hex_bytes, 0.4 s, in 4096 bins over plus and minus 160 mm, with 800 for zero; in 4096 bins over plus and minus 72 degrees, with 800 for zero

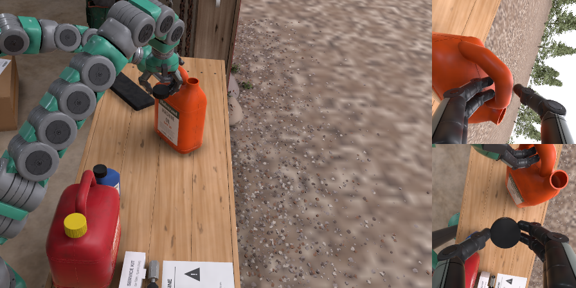R -81 798 1151, -3 98 22, 96 -3 27, 42, tips 0 -29 145, 12 30 146, -12 31 146. L -42 842 1343, 82 46 35, 36 -88 30, 31, tips 0 24 145, 12 -25 147, -12 -23 145. Camera 1990, 7 65 75, 99 -11 0

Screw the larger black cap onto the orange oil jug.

7FE8017FF800800800C7A8008008008008008008008008007FA7F980A7E68007FDBF3800800800800800800800800800
